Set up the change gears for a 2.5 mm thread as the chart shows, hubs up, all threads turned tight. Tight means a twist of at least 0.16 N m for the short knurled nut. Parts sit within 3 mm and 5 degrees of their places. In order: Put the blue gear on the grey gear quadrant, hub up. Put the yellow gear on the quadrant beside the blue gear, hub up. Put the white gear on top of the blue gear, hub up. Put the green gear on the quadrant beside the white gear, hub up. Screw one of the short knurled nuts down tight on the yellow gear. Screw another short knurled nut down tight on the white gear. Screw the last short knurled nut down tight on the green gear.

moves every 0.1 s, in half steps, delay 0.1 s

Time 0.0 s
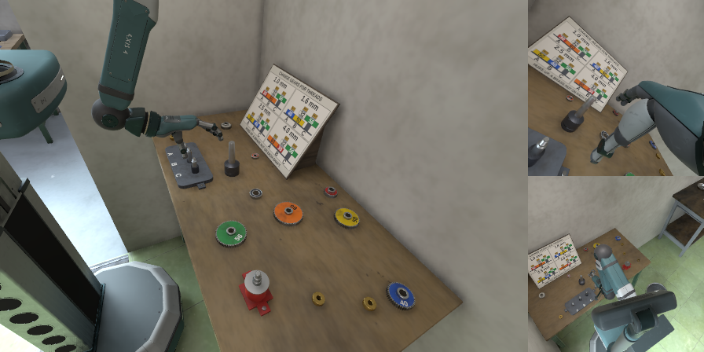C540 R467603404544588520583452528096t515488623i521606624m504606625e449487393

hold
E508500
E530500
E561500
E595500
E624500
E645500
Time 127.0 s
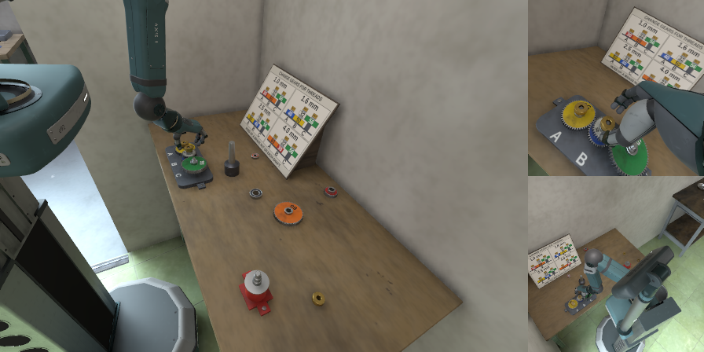C540 R449620432484596523580499560048t515515625i523578625m507578625e441483406

R533472462488494490500
R543484449486496488500
R549492441486498488500
R552496439486498488500
R552500439483498489500
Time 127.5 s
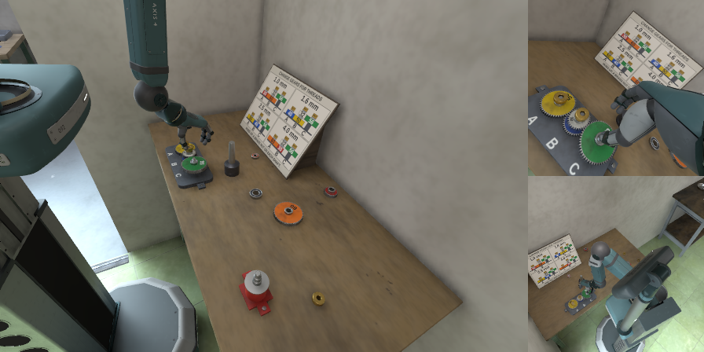C540 R458614421493599512576498564048t515515625i523578625m507578625e445474397

R554504437485500490500
R556508434487504491500
R560510427492516494500
R567510420497526498500
R572510413500532500500
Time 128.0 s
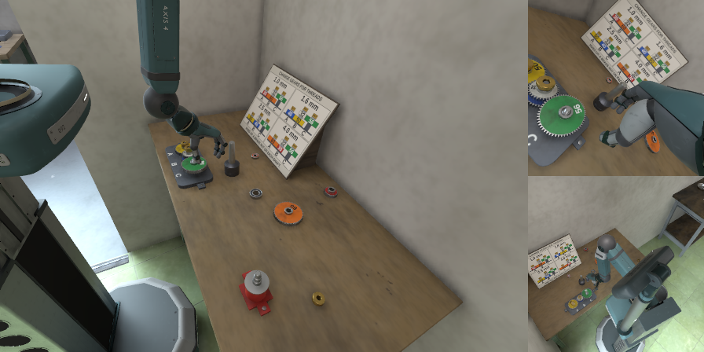C540 R472615405500600501579500562048t515515625i523578625m507578625e455474387

R574512413500534500500
R576512411500532500500
R575512408498532499500
R573512407498530499500
R575512408498530499500
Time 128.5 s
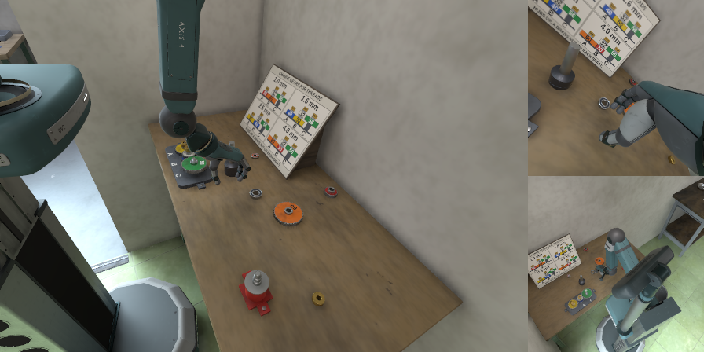C540 R490618383500600501593500537048t515515625i523578625m507578625e467477370

R575510408500528500500
R575510408500528500500
R572512409500526500500
R572512409498524499500
R572510409498522499500
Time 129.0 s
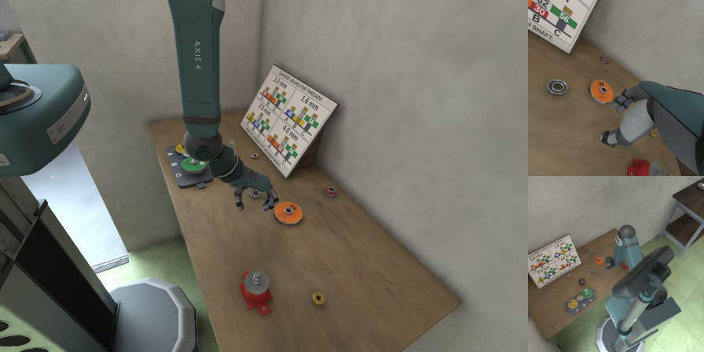C540 R509621361500600501599500513048t515515625i523578625m507578625e474480352

R572510409498522499500
R574510410500520500500
R572512409500520500500
R571514410498518499500
R570518412499516497500
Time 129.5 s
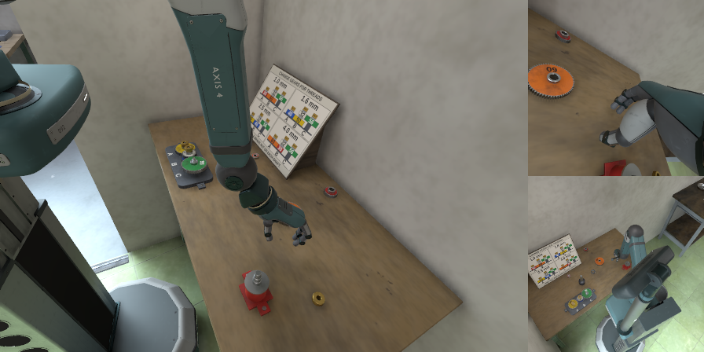C540 R528624339500600500600501494048t515515625i523578625m507578625e477486338

R566520419499514497500
R558522426500512500500
R547524440500510500500
R536522452498508499500
R524518468
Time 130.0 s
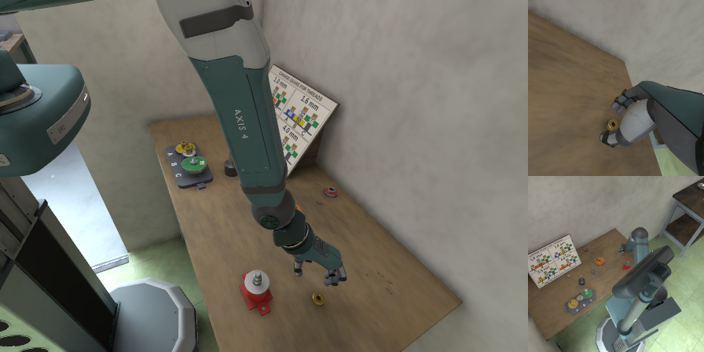C540 R544629320500600500598501481048t515515625i523578625m507578625e480496328

R516512479498502499500
R508506488
hold
hold
hold
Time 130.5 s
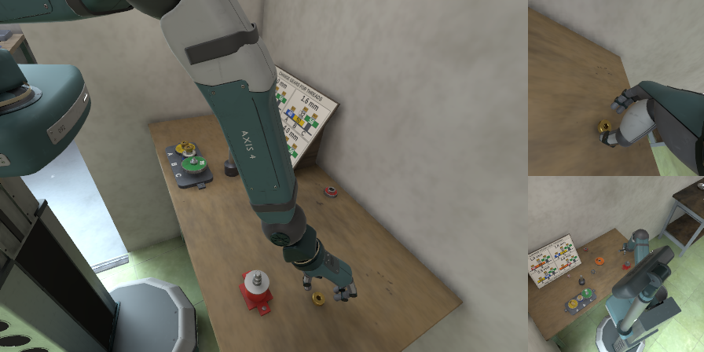C540 R548632314500600500598500479048t515515625i523578625m507578625e481500325

R498520496500502500500t500505500i500495500m500495500
R497538491
R496542492500502500500t500505500i500495500
R499530497t500505500i500495500m500496500
R500516500t500504500i500495500m500496500
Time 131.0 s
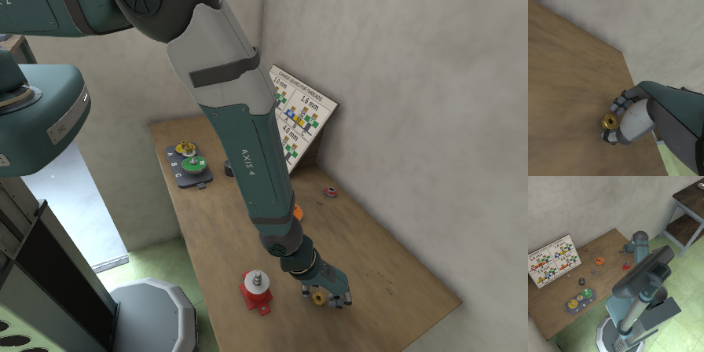C540 R547639313500600500598500478038t515520625i523573625m507574625e482506324

Rt500505500i500495500m500496500
Rt500505500i500495500m500496500
Rt500505500i500495500m500496500
Rt500505500i500495500m500496501
Rt500501500i500495500m500496501
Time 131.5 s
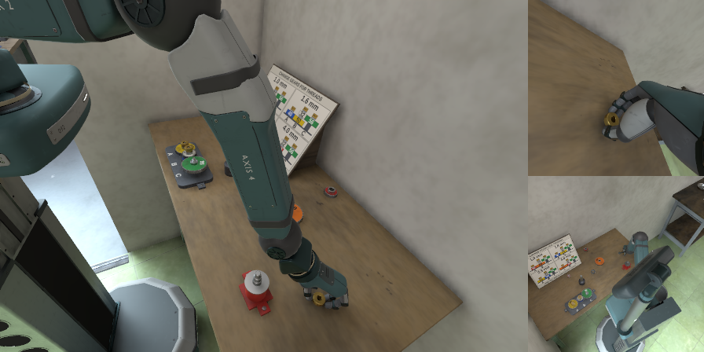C540 R547640313500600500598500478025t515526625i524565626m507567625e482507324

Ri500500499m500495500
Rm500494499
Rt500505499i500497499m500498499
Rt501510498i500494500m500498499
hold
Rt501511497i499495499m500496498
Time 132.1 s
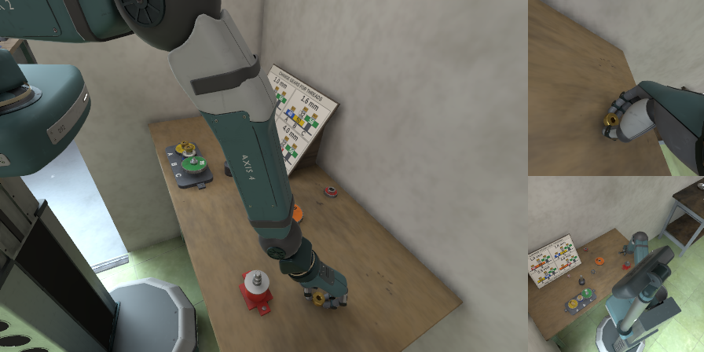C540 R547640313500600500598500478022t515526625i524563625m507564626e482507324

hold
Ri499495498
R499498502
R493492507
R487484516500498500500
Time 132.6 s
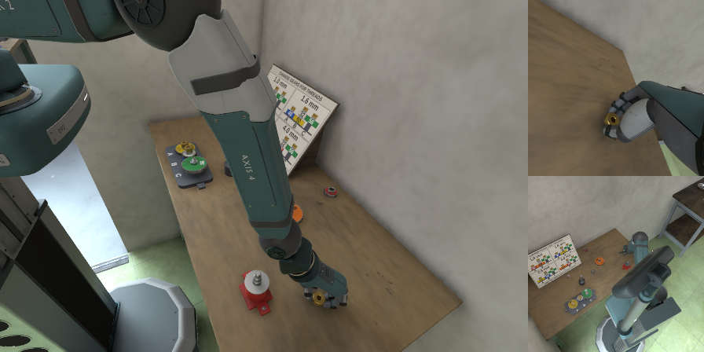C540 R547640313500600500598500478021t515527624i524563626m507564625e482507324

R477476528500496500500
R465470539500494500500
R453462553500492500500t501511497i499494498
R445460565500490500500t501512497i499493498m499495498
R436466575500486500500t501513497i498492498m499494498
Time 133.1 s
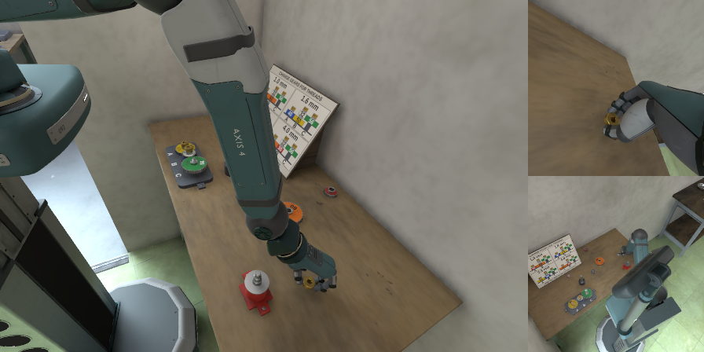C540 R540634321501600500598499482021t515527624i524563625m507564625e481498328

R432474582500484500500
R429482585501484503500
R428488587501482503500
R427490589502480501500
R426492590500480500500
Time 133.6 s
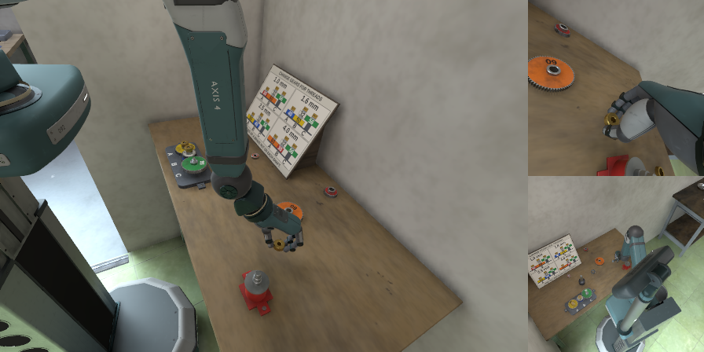C540 R523627341500600500600500496021t515527624i524563626m506563625e478488339

R427490589500478500500
R427490589500476500500
R426490590502474501500
R426490590502474501500
R426490590502472501500
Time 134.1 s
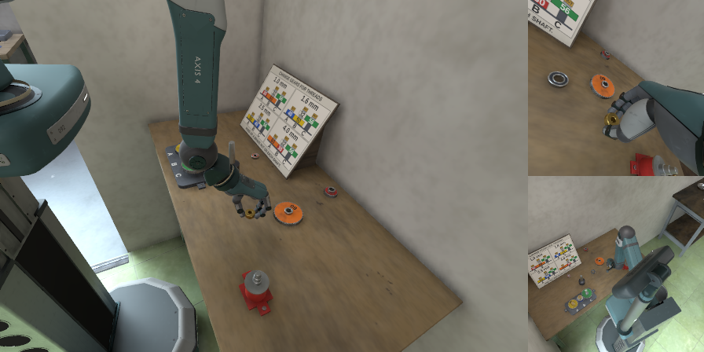C540 R504625363501600500599499516021t515527624i524563626m506563625e476484355

R424490589502470501500
R424490589502470501500
R426490587502468501500
R426490590500466500500
R426490590500466500500
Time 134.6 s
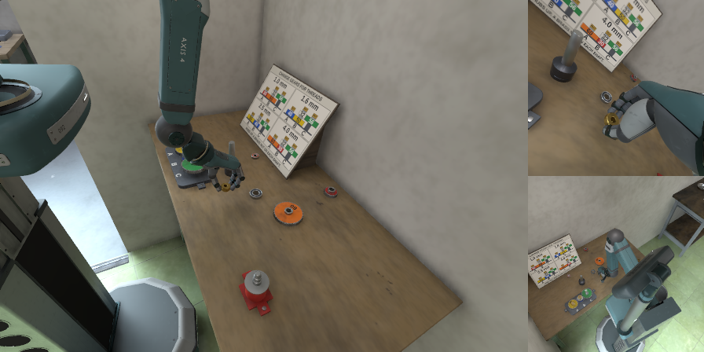C540 R485622385501600500591499541021t515527624i524563626m506563625e469482374

R424490589502466501500
R424490589501466503500
R428492584501468503500i499492497m500496499
R435492577502470501500
R445496565502476501500
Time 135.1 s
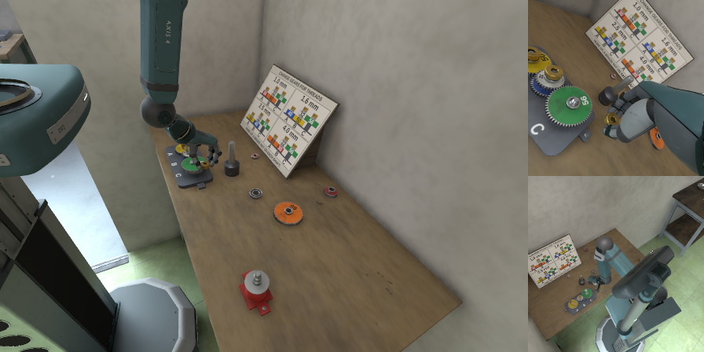C540 R466620406500600500575500567021t515527624i524563626m506564625e455479392

R455500554502480501500
R466502537500486500500
R476502525500490500500
R488502514
hold
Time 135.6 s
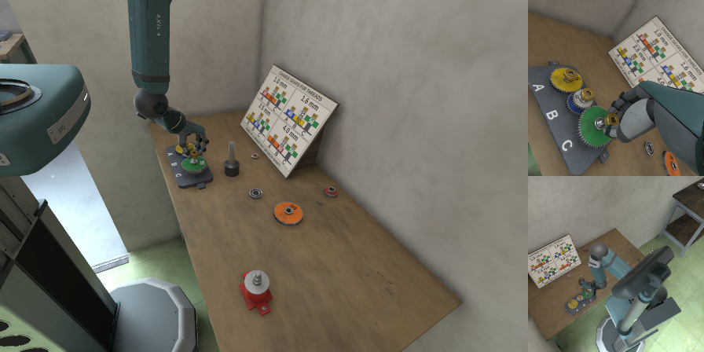C540 R456620418500600500563500578021t515527624i524562625m506564626e446479400

hold
hold
R497510501
R496520499
R498522499500500500500
